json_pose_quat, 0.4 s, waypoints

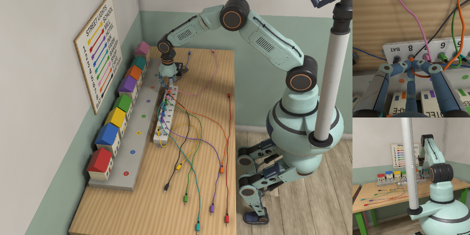R 552 -129 838, 1 0 -100, 57 82 0, 2, tips 0 -8 145, 7 4 146, -9 5 146. Base. Camera 329 1078 1790, 11 -71 -69, -99 -13 -2
{"arm": {"position": [0.552, -0.129, 0.838], "rotation": [0.006, 0.301, 0.954, 0.000], "gripper": 0.002, "thumb": [0.000, -0.008, 0.145], "index": [0.007, 0.004, 0.146], "middle": [-0.009, 0.005, 0.146]}, "base": [0.000, 0.000, 0.000]}

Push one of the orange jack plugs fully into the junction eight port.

{"arm": {"position": [0.552, -0.129, 0.829], "gripper": 0.000, "thumb": [0.000, -0.002, 0.143], "index": [-0.002, -0.001, 0.141], "middle": [0.000, 0.000, 0.141]}}
